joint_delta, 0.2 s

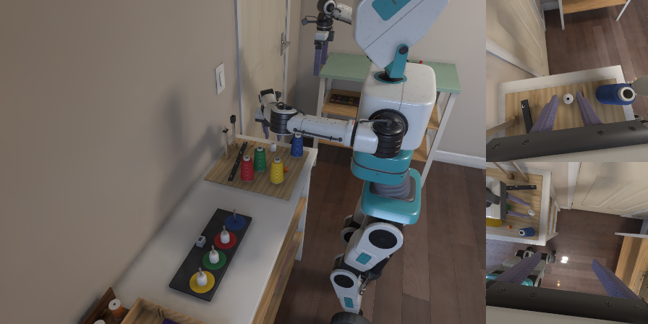R joints 136 69 -106 106 -66 112 -140, 367 -358 348, 0 0 -100, 0 -100 0, 128. L joints 89 0 -103 65 -76 60 -28, 506 -125 82, 1 -34 -94, -100 -2 0, 46. Torso joints 392. Base. Camera 88 1150 947, 33 -73 -60, -92 -39 -3

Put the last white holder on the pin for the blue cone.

L482497491493491486495500 B500500500
